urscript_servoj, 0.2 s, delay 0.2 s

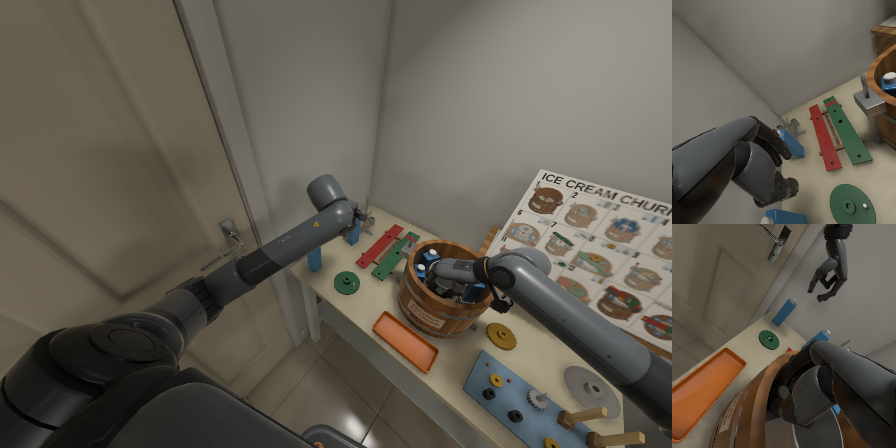R joints 38 52 -47 106 78 -56 -26, 551 -101 181, 2 1 -100, 30 95 2, 15, tips 17 31 123, 25 63 124, 6 61 125, -14 43 56. L joints 25 38 -26 112 23 -83 41, 608 202 262, 2 0 -100, -100 -1 -2, 27, tips 17 -25 124, 25 -68 125, 6 -69 125, -13 -40 67. Torso joints 721. Base. Camera 127 33 742, 68 29 -67, 39 -92 0
servoj([0.6576, 0.9163, -0.8282, 1.8481, 1.3566, -0.9758, -0.4611]) # right
rq_move(215) # right
set_thumb([0.017, 0.031, 0.123]) # right
set_index([0.025, 0.063, 0.124]) # right
set_middle([0.006, 0.061, 0.125]) # right
set_ring([-0.014, 0.043, 0.056]) # right
servoj([0.4350, 0.6663, -0.4555, 1.9507, 0.3984, -1.4419, 0.7205]) # left
rq_move(184) # left
set_thumb([0.017, -0.025, 0.124]) # left
set_index([0.025, -0.068, 0.125]) # left
set_middle([0.006, -0.069, 0.125]) # left
set_ring([-0.013, -0.040, 0.067]) # left
set_torso([0.721])
set_base([0.000, 0.000, 0.0000])

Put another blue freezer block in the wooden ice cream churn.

rq_move(192) # right
set_thumb([0.017, 0.027, 0.123]) # right
set_index([0.025, 0.068, 0.124]) # right
set_middle([0.006, 0.066, 0.125]) # right
set_ring([-0.013, 0.042, 0.057]) # right
rq_move(183) # left
set_index([0.026, -0.068, 0.125]) # left
set_ring([-0.013, -0.040, 0.066]) # left
